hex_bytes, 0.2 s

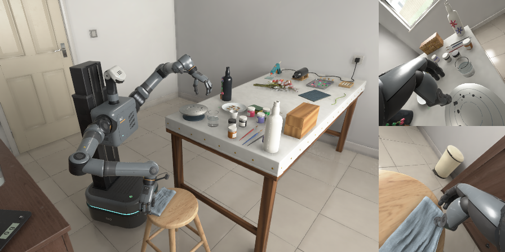R -227 980 998, 4 99 11, -29 12 -95, 32, tips 17 23 123, 26 71 125, 6 71 124, -15 71 121. L 69 523 1524, 6 100 0, -93 6 37, 52, tips 17 -13 124, 27 -81 125, 6 -81 124, -16 -82 121. Camera 1458, -1 45 90, 100 2 0

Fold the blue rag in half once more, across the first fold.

80080B8B2800800800AB080080080080080080080080080080080080080080080080080080073B800800800800800800800800800800800800
